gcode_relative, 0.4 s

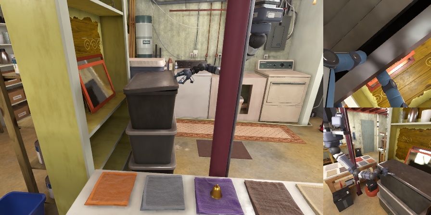R 517 332 346, 30 85 -43, 10 42 90, 22, tips 0 -32 146, 114 -1 130, 1 7 145, -101 1 140. Base. Camera -936 1083 677, 87 -36 -35, -39 -92 0

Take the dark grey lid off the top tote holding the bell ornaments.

G91 G1 X3.8 Y1.6 Z40.7 A-2.3 B4.6 C-0.5 S7.1
M100 (ring) 0.0 -1.1 -0.1
